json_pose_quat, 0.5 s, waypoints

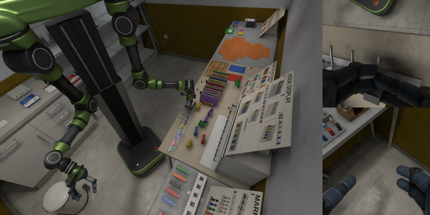R 430 -399 195, 60 -22 -77, -34 -94 0, 64, tips 0 -41 145, 12 40 146, -12 40 146. L 298 462 35, 17 -31 -94, -35 87 -35, 0, tips 0 5 127, 12 -6 130, -12 -7 130. Base. Camera 829 -101 996, -55 32 -77, 61 78 -12
{"right": {"position": [0.430, -0.399, 0.195], "rotation": [0.061, 0.927, -0.161, 0.334], "gripper": 0.064, "thumb": [0.000, -0.041, 0.145], "index": [0.012, 0.040, 0.146], "middle": [-0.012, 0.040, 0.146]}, "left": {"position": [0.298, 0.462, 0.035], "rotation": [0.052, -0.190, 0.966, -0.169], "gripper": 0.000, "thumb": [0.000, 0.005, 0.127], "index": [0.012, -0.006, 0.130], "middle": [-0.012, -0.007, 0.130]}, "base": [0.000, 0.000, 0.000]}

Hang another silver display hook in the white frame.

{"left": {"position": [0.302, 0.462, 0.083], "thumb": [0.000, 0.001, 0.124], "index": [0.012, 0.000, 0.128], "middle": [-0.012, -0.002, 0.128]}}
